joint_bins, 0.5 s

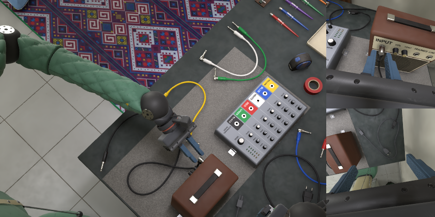R joints -21 138 -7 126 119 -41 29, 572 -470 1101, 0 0 -100, 0 -100 0, 110. L joints 50 30 -77 109 -101 36 -29, 625 -169 897, 0 -86 -50, -100 0 0, 20. Torso joints 766. Camera 304 -315 2224, 26 23 -94, 69 -73 1

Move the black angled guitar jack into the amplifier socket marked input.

128 128 128 128 128 128 128 255 133 150 134 144 146 132 120 47 128
